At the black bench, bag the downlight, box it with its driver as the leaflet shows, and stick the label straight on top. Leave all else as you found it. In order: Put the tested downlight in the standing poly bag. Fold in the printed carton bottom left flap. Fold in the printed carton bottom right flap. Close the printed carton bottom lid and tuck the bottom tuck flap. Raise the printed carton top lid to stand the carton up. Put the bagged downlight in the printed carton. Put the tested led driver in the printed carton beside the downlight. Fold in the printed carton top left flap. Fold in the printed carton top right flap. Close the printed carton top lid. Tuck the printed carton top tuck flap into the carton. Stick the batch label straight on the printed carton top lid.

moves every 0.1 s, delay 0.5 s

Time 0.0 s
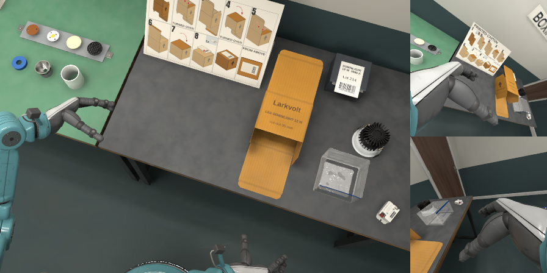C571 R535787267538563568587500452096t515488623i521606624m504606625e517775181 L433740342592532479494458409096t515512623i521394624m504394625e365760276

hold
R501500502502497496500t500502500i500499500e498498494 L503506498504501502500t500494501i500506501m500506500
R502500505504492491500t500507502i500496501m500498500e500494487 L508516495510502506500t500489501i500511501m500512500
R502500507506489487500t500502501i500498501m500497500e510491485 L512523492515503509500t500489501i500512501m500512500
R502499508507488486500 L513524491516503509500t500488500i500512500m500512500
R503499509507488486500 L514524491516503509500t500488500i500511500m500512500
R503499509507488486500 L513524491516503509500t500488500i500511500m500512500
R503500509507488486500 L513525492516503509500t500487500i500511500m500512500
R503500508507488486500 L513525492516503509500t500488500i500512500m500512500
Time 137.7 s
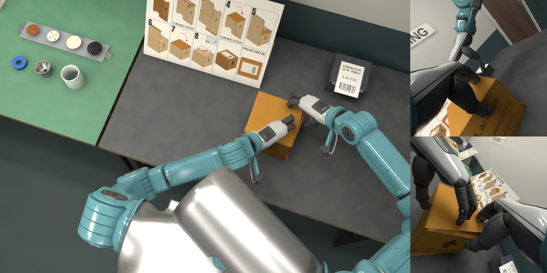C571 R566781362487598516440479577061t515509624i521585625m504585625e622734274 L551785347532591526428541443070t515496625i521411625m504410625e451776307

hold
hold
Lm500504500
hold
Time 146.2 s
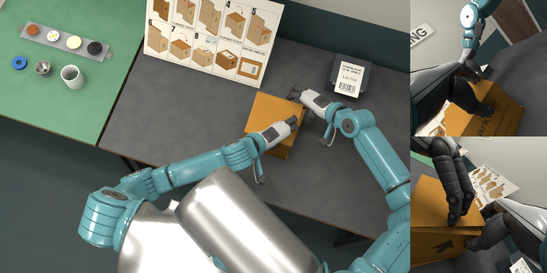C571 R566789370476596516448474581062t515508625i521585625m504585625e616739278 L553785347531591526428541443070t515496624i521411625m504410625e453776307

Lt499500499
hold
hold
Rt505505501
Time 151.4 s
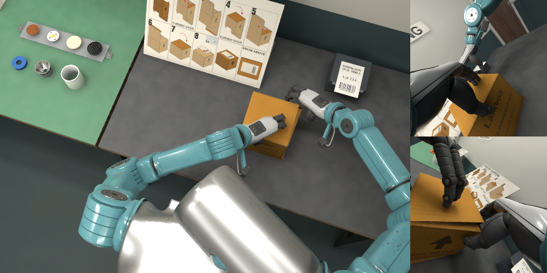C571 R565789370476596516448474581058t518512624i521585625m504585625e616739278 L539784350527595517419532450067t515495624i521411625m506416625e438770317

L515496529499513501500t499498500
L515497528500512500500
L516497527500511499500t498491501
L514500518500508499500t498489501
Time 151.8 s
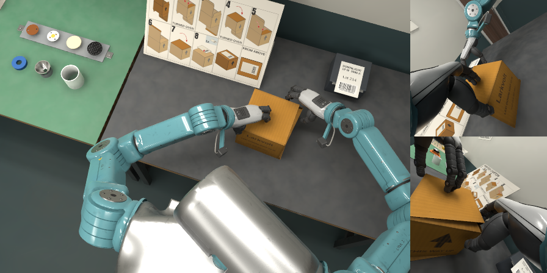C571 R566789370476596516448474581061t515509624i521585625m504585625e616739278 L531783358521598508409522465070t516496624i521411625m504412625e434761328

Ri503504500 L513501506t498485501
L511502498t498482501
Ri503507501 L510502496t498479501
Ri504508501 L511501496t499476500
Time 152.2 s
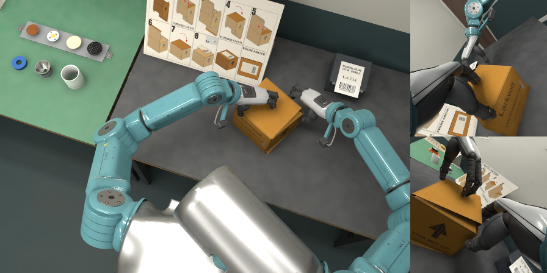C571 R567789370476596516449474582060t515509624i519583625m504585625e617739278 L536781370519598504403520483078t517504624i521411625m504411625e442753336

Ri504510501 L512501496t500474500
Ri505511500 L512501496t500472499
Ri506512500 L512501496t500470499
Ri507513499 L511501496500501497500t501468498
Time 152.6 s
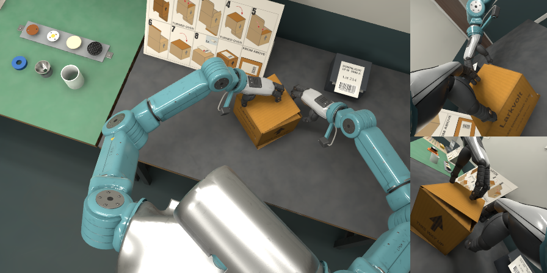C571 R567789370476596516449474582059t515509624i518580625m504585625e617739277 L539781373518598502403519487082t515508623i521411625m504411625e445752338

Ri508514499 Lt501466497
Ri509515499 Lt501465497
Ri510515499
Ri511515499 Lt500466496
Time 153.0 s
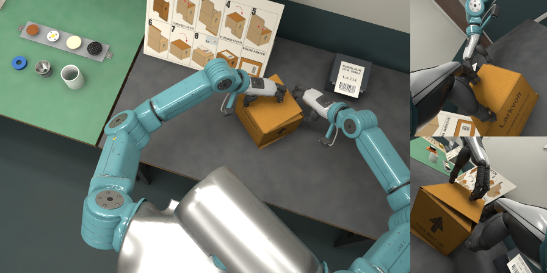C571 R569789370477596517450473583059t515509624i517580626m504585625e617739277 L541781372517598503402518487081t514507623i521411625m504411625e447752338

Ri511516499 Lt500466496
Ri512516499 Lt500465496
Ri512516499 Lt500465496
Ri513517499 Lt500464496
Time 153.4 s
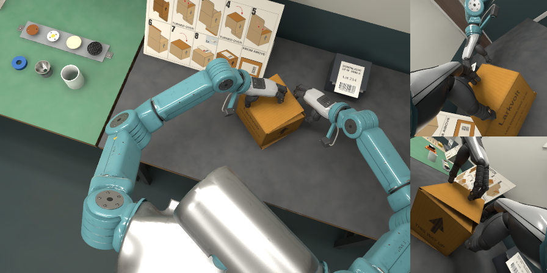C571 R569789371477596517451474583059t515509624i517581625m504585625e617739277 L541781372516599502402516487078t515504624i521411625m504411625e447751338

Ri513517499 Lt500463496
Ri514517499
Ri515517499 Lt500462495
Ri515517498 Lt500461495
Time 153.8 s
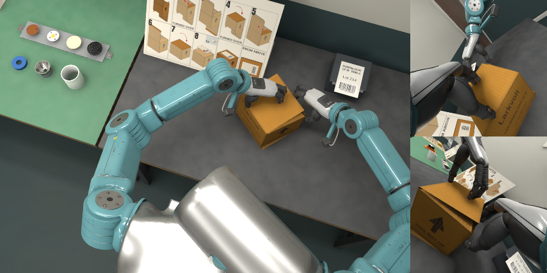C571 R570789371477596517451474583060t515509624i518582625m504585625e617739277 L540781372516599502402516487077t515503624i521411625m504411625e447751338

Ri515517498 Lt500460495
Ri515518498
Lt499459495
Ri515518497
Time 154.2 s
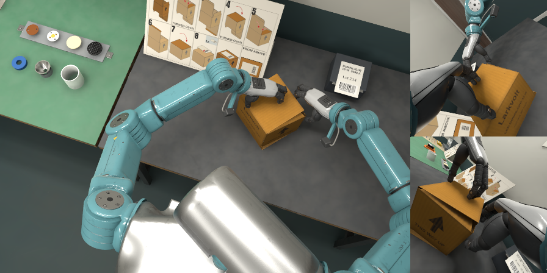C571 R570789371477596517451474583060t515509624i519583625m504585625e617739277 L541781372516599502402516487077t515503624i521411625m504411625e447751338

Ri515518497 Lt499458495
Lt500457495
Lt500456494
Ri515518497
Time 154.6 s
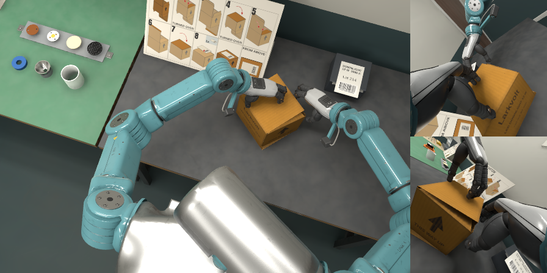C571 R570789371478596517452474584061t515509624i521584626m504585625e618739277 L540781372516599502402516487077t515503624i521411625m504411625e447751338

hold
Lt499456494
hold
hold
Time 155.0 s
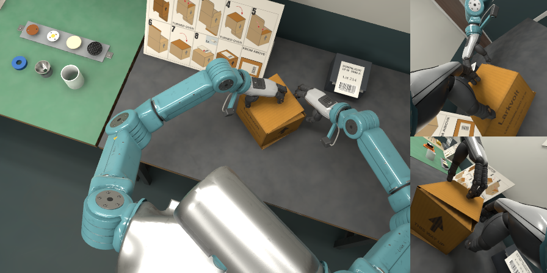C571 R570789371478596517452474584061t515509624i521585625m504585625e617739277 L541781372516599502402516487077t515503624i521411625m504411625e447751338

hold
hold
hold
Ri516517497
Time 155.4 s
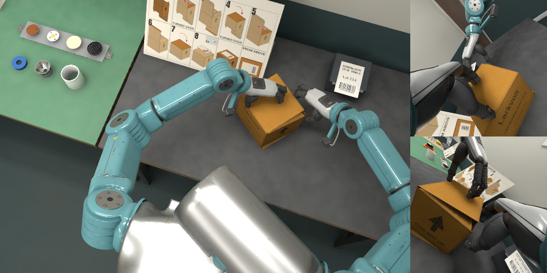C571 R570789371478596517452474584061t515509624i521585625m504585625e617739277 L540781372516599502402516487077t515503624i521411625m504411625e447751338

hold
hold
Lt499456494
hold
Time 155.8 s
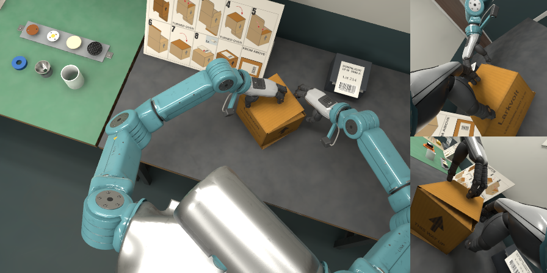C571 R570790371478596517452474584062t515509624i521585625m504585625e617739277 L540781372516599502402516487077t515503624i521411625m504411625e447751338

hold
hold
Ri515517497
hold
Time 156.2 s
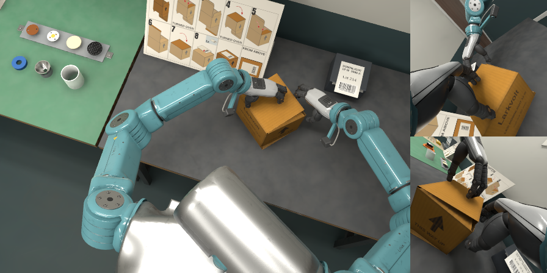C571 R571790371478596517452474584062t515509624i521585625m504585625e617739277 L540781372516599502402516487077t515503624i521411625m504411625e447751338

Lt498456494
hold
hold
hold
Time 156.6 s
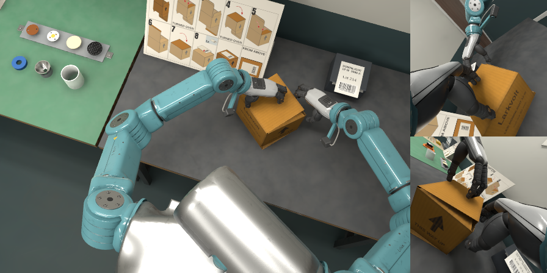C571 R571790371478596517452474584062t515509624i521586625m504585625e617739277 L540781372516599502402516487077t515503624i521411625m504411625e447751338

hold
Ri515516498
hold
hold
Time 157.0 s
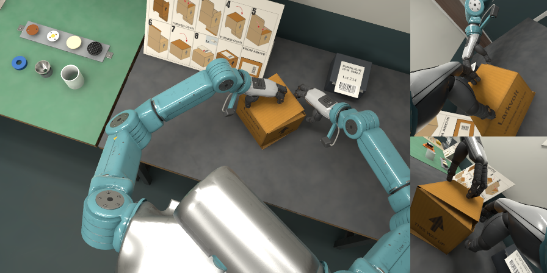C571 R571790371478596517452474584062t515509624i521586625m504585625e617739277 L540781372516599502402516487077t514503624i521411625m504411625e447751338

hold
hold
Ri515515497
hold
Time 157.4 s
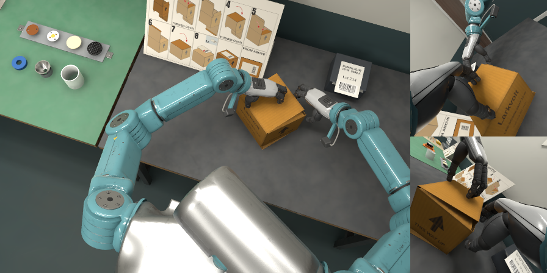C571 R571790371478596517452474584062t515509624i521586625m504585625e617739277 L541781372516599502402516487077t514503624i521411625m504411625e447751338

hold
hold
Ri514515498
hold
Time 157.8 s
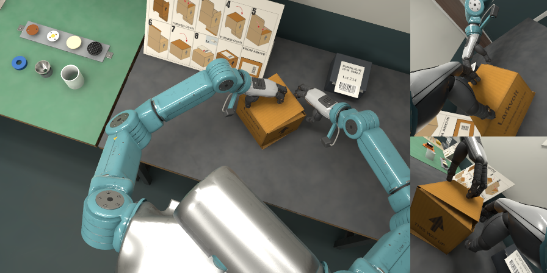C571 R571789371478596517452474584062t515509624i521586626m504585625e618739277 L541781372516599502402516487077t514503624i521411625m504411625e447751338

hold
hold
Ri514514498
hold
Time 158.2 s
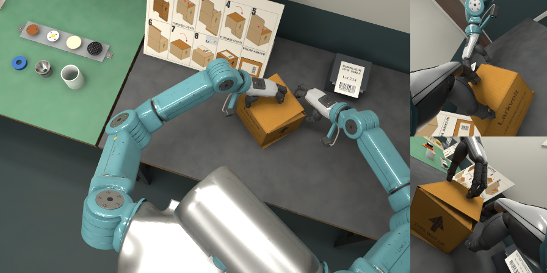C571 R570790371478596517452474584062t515509624i521586625m504585625e617739277 L541781372516599502402516487077t514503624i521411625m504411625e447751338

hold
hold
hold
hold
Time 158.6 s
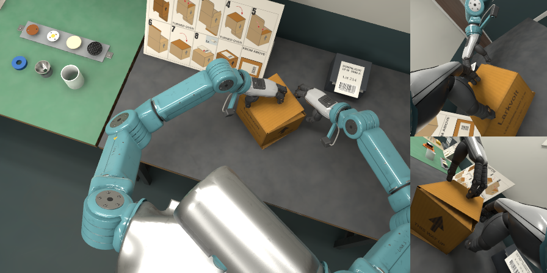C571 R570790371478596517452474584062t515509624i521586625m504585625e617739277 L541781372516599502402516487077t514503624i521411625m504411625e447751338

Ri514513498
hold
hold
hold
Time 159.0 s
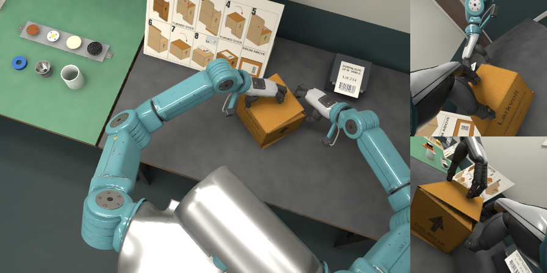C571 R570790371478596517452474584062t515509624i521586625m504585625e617739277 L541781372516599502402516487077t514503624i521411625m504411625e447751338

hold
hold
hold
Ri514513498
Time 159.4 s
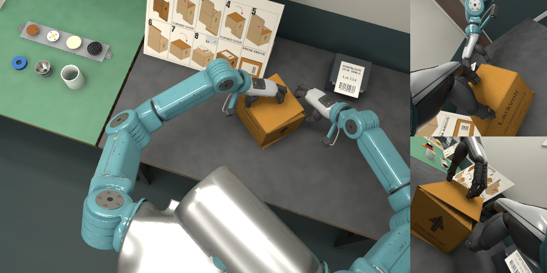C571 R570790371478596517452474584062t515509624i521586625m504585625e617739277 L541781372516599502402516487077t514503624i521411625m504411625e447751338

hold
hold
hold
hold
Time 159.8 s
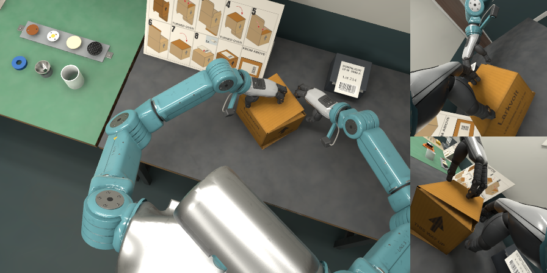C571 R570790371478596517452474584062t515509624i521586625m504585625e617739277 L541781372516599502402516487077t514503624i521411625m504411625e447751338

Ri514512498
hold
hold
hold
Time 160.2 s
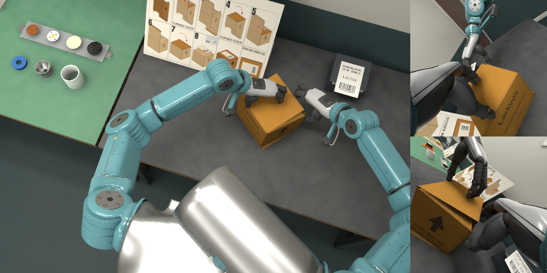C571 R570789371478596517452474584062t515509624i521586625m504585625e617739277 L541781372516599502402516487077t514503624i521411625m504411625e447751338

hold
Lt498457494
hold
hold
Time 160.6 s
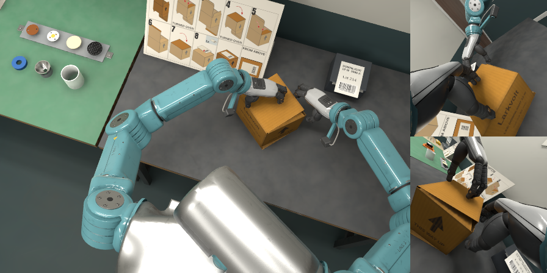C571 R570789371478596517452474584061t515509624i521585625m504585625e617739277 L541781372516599502402516487077t514503624i521411625m504411625e447751338

Ri513513499
hold
hold
hold
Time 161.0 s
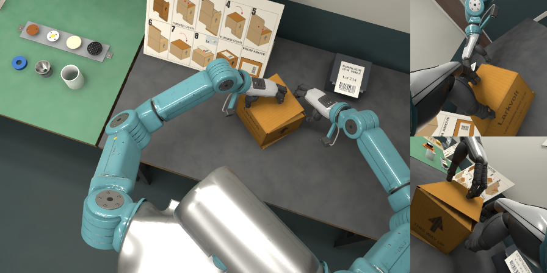C571 R570789371478596517452474584061t515509624i521585625m504585625e617739277 L541781372516599502402516487077t514503624i521411625m504411625e447751338

hold
hold
hold
Ri514514498
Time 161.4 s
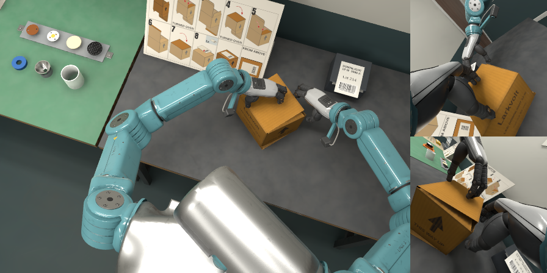C571 R570789371478596517452474584061t515509624i521585625m504585625e617739277 L541781372516599502402516487077t514503624i521411625m504411625e447751338

hold
hold
hold
Lt497457494
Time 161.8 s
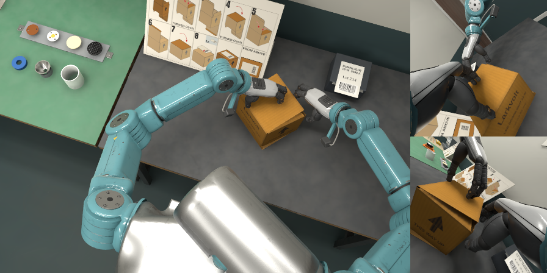C571 R570789371478596517452474584061t515509624i521585626m504585625e617739277 L541781372516599502402516487077t514503624i521411625m504411625e447751338

hold
hold
hold
hold
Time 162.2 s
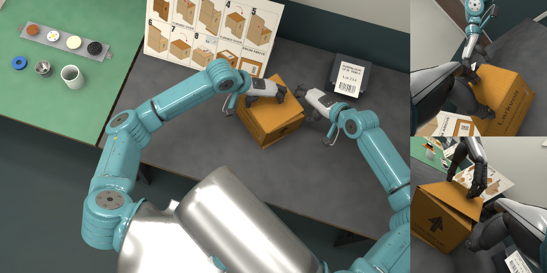C571 R570789371478596517452474584061t515509624i521585626m504585625e617739277 L541781372516599502402516487077t514503624i521411625m504411625e447751338

hold
hold
hold
hold
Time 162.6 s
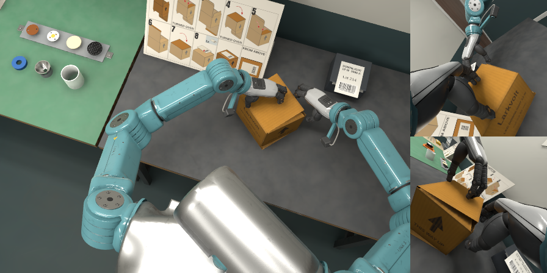C571 R570789371478596517452474584061t515509624i521585626m504585625e617739277 L541781372516599502402516486077t514503624i521411625m504411625e447751338

hold
hold
hold
hold
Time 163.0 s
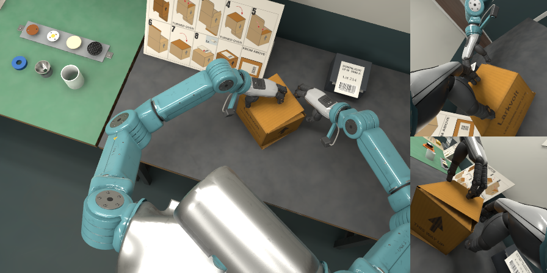C571 R570789371478596517452474584061t515509624i521585626m504585625e617739277 L541781372516599502402516486077t514503624i521411625m504411625e447751338

Ri513514498 Lt498457494
hold
hold
hold
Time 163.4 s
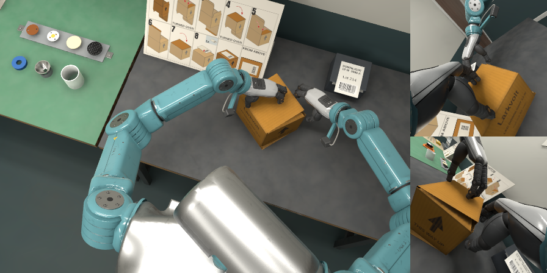C571 R570789371478596517452474584061t515509624i521585626m504585625e617739277 L541781372516599502402516486077t514503624i521411625m504411625e447751338

hold
hold
hold
Ri514515498
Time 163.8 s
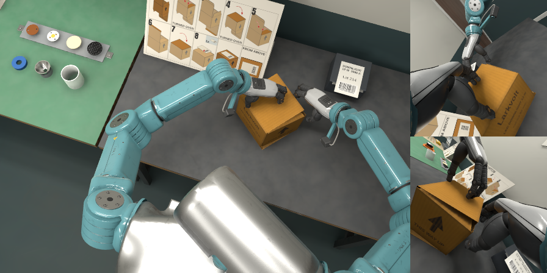C571 R570789371478596517452474584061t515509624i521585625m504585625e617739277 L541781372516599502402516486077t514503624i521411625m504411625e447751338

hold
hold
hold
Lt499458495
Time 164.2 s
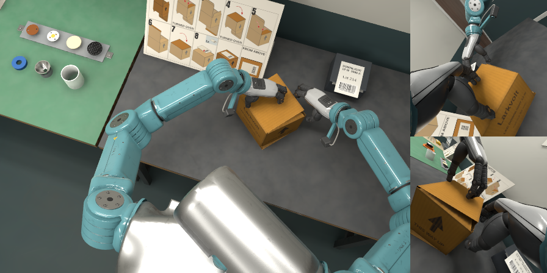C571 R570789371478596517452474584061t515509624i521585625m504585625e617739277 L541781372516599502402516486077t514503624i521411625m504411625e447751338

hold
hold
hold
hold
